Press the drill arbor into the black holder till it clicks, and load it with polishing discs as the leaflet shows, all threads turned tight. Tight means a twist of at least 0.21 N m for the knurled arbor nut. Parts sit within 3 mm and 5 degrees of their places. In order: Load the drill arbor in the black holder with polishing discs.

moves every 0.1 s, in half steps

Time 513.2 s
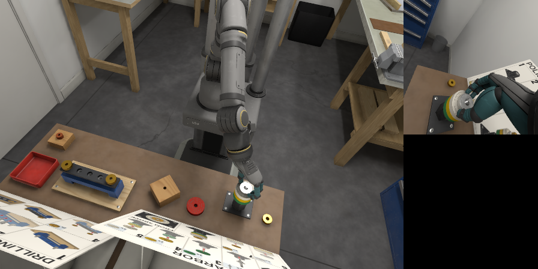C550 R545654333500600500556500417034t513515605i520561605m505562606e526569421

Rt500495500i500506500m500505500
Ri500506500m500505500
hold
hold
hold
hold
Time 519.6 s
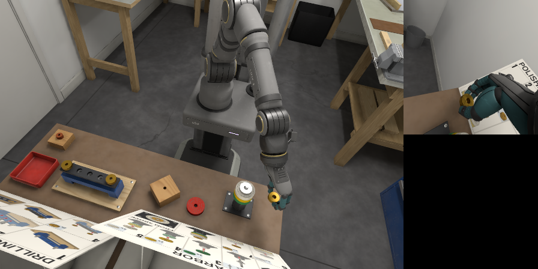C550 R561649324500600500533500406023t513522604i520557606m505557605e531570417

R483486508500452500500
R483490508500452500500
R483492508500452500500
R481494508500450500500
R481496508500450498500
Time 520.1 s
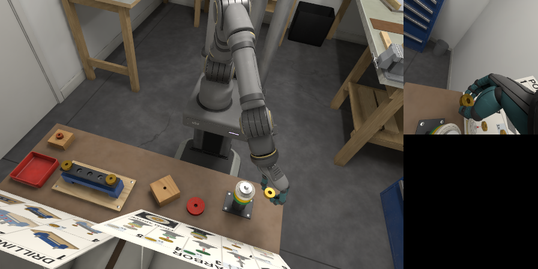C550 R557647326500600500563500423023t513522604i520557606m505557605e525571416

R481496508500450498500
R483496508500452498500
R483496510500452500500
R483496510500452500500
R481496510500452500500
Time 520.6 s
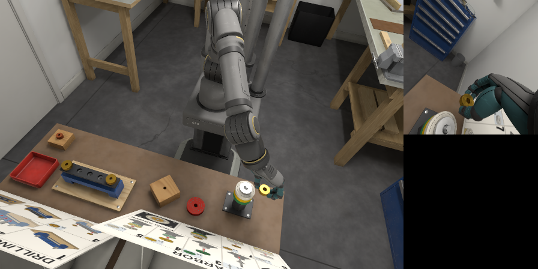C550 R554646327500600500586500449023t513522604i520557606m505557605e520573412

R481496508500452500500
R481498508500452500500
R483498510500452500500
R483498510500452500500
R483498510502452500500e491520471
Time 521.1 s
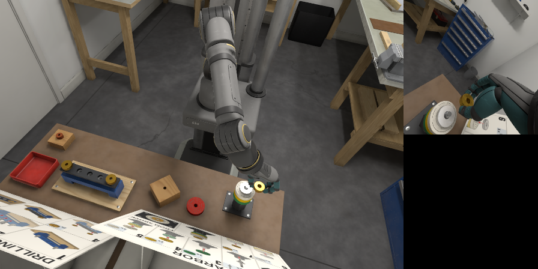C550 R551646329500600499598500482023t513522604i520557606m505557605e516576406

R483498508502452500500
R483498508502452500500
R483498508500452500500
R483500510500452500500
R483502510500452500500
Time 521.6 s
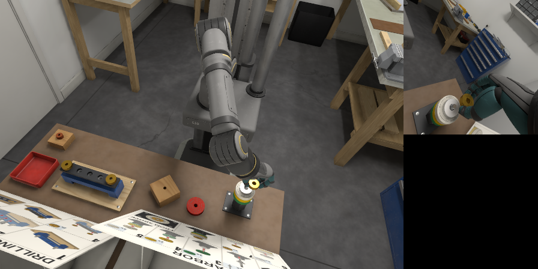C550 R547646331500600500599500517023t513522604i520557606m505557605e514581400

R483504510500452500500
R485506508500458500500
R487510507500466500500
R494508503500478500500
R496506502500488500500
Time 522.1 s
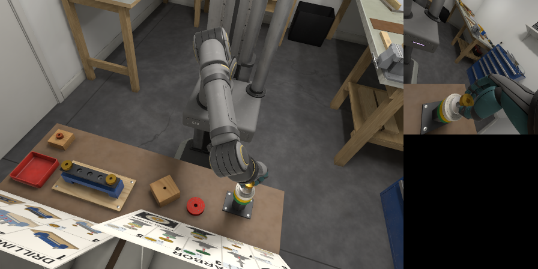C550 R545647332500600500591500542023t513522604i520557606m505557605e514586395

R498502502
R498500502500498500500
hold
hold
R496506502
R496512502
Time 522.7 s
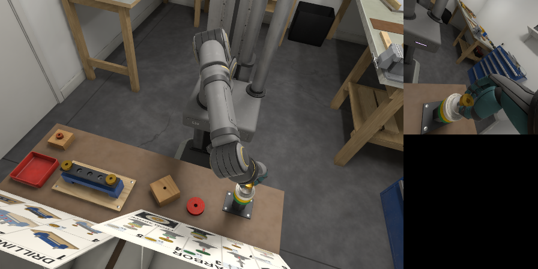C550 R544648333500600500590500543023t513522604i520557606m505557605e514586395

R496516502
R496516502500506500500
R498510502500544500500
R498506500500588500500
R498500502500622500500
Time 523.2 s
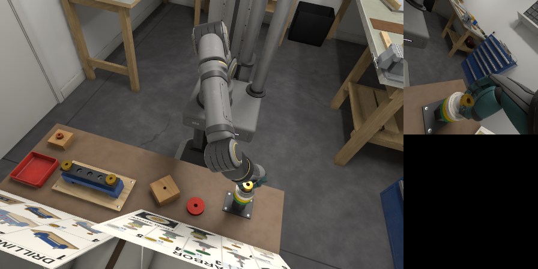C550 R544651333500600500599500516023t512522604i520557606m505557605e513583398

R496500500500636500500
R496500500500640500500
R496502500500640500500
R496502502500638500500
R496502502500634500500
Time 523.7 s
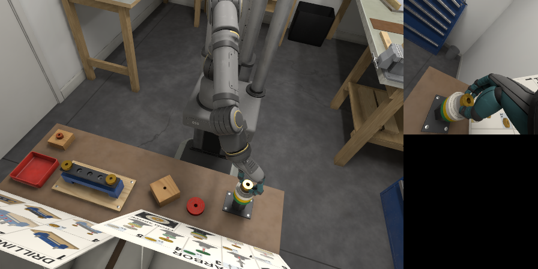C550 R544651333500600501567501426023t513522604i520557606m505557605e520570418

R496502502500616500500
R496500502500596500500
R496502500500580500500
R496502500500572500500
R498502500500574502500
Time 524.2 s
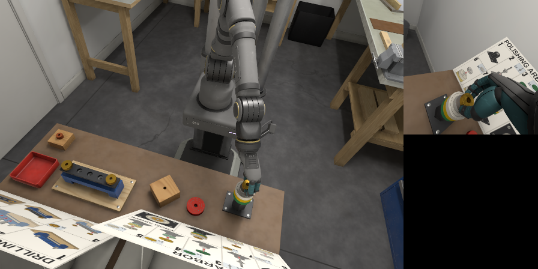C550 R544651333501600501507501400023t513522604i520558606m505558605e528567427

R496502500500578502500e525502497
R496502500500582502500
R496500500500594504500i499492498
R494500499500612504500
R494500497500628504500
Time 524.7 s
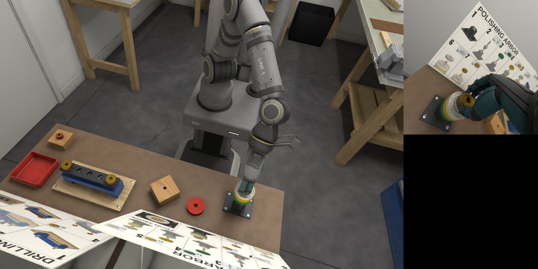C550 R545651333501600500444501417023t513522604i521557606m505557605e533568424

R494500499500636504500
R494502499502640504500
R494502501502640502500m500496499
R496502502502640502500
R496500502502640502500
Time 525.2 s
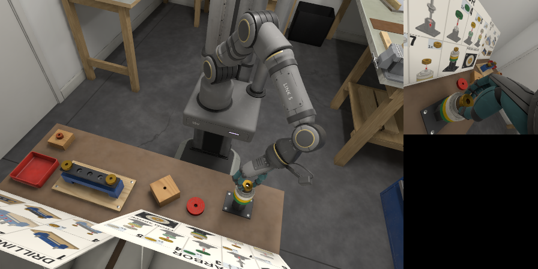C550 R544651333501600499400501502023t513520604i520556605m505556605e543577407

R496502502504640502500
R496502502504640500500
R496502502504610500500
R496500502502568500500
Rt504513497i499495498
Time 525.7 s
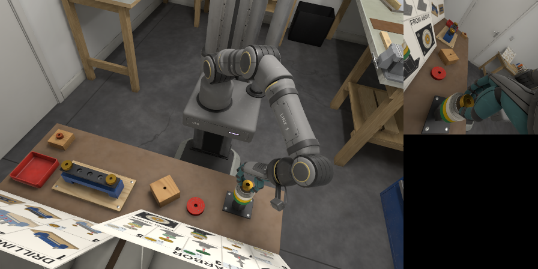C550 R544651333500600499431501572023t511520604i520555605m505556605e546592391

hold
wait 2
Rt501506499i499498500m500498500
Rt499500500i500500501m500501500
Rt500499500i500501500
Rt500499500i500502500m500502500
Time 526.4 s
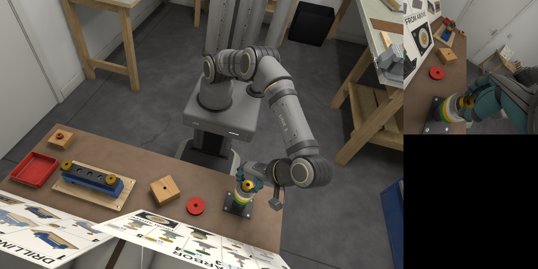C550 R544651333500600500432500573026t512518605i520556605m505557605e546592391

Rt501499500i500503500m500503500
Rt501497500i500504500m500504500
Ri500502500
hold
Rt500500499i500501500m500501500
Rt500501500i500502500
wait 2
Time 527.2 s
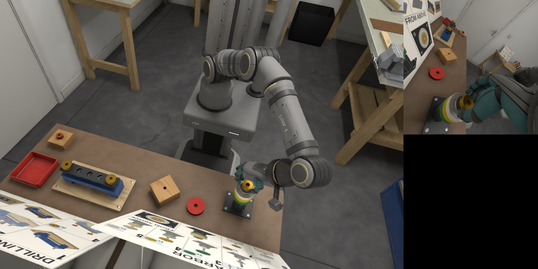C550 R544651333500600500432500573033t513516604i520561605m505562605e546593391

R500486500
R502468500t500501500
R502462498500472500500t500507500i500494500m500494500
R500474500500430500500t500512500i500489500m500489500
R500488502500392500500t500504500i499498500m500498500
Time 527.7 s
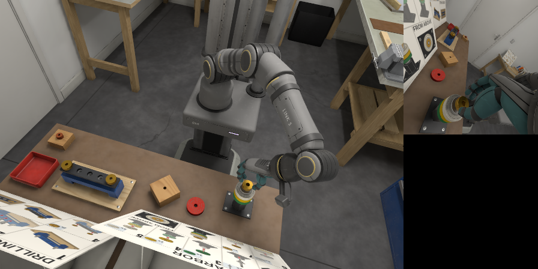C550 R545646332500600500423500563022t513522605i520556605m505557605e546590393

R500496502500372500500t501510497i499496499m500495498
R500498502500364500500t500503500i500496500m500496500
R498498502500362500500t500504499i500497500m500497500
R498498504500362500500t501508498i499495499m500496499
R498498504500364500500t500499500i500499500m501500500
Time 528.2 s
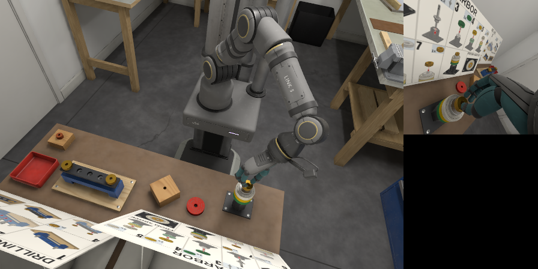C550 R545646333500600501404500474008t513530603i520551605m505551605e541574411

R498500502498364500500t500504499i500497499m500497499
R498500502498364500500t499496502i501500501m500500501
R498498502498372500500t500502500i500499500m500498500
R498498502500386498500t500497501i500502501m500501501
R498498500500400498500i500501500
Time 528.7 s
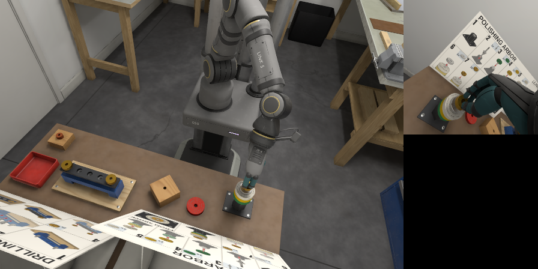C550 R545646334500600501465501406006t513531604i520550605m505549605e532567427

R496498500500410498500
R494498497498418498500
R494498497498422498500
R495498495498420500500
R497498496498410500500
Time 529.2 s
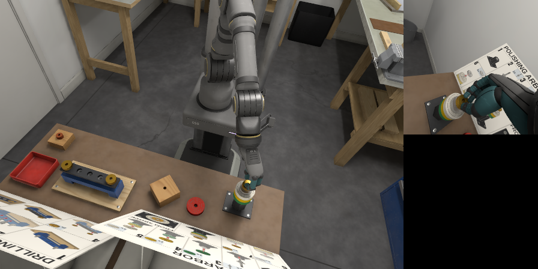C550 R544646334500600501525501403009t513529604i520551605m505550605e529567429

R498496496498400498500
R500496496498386498500
R498498496498376498500
R498498498498366498500
R498500498500364498500
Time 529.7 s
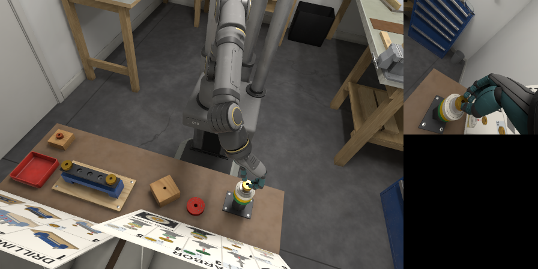C550 R544646333499600500587501451009t513529604i520551605m505550605e525570416

R498500500500362498500
R498500500502362498500
R496502500502362500500e502578398
R498502500502364500500
R500502500500364500500
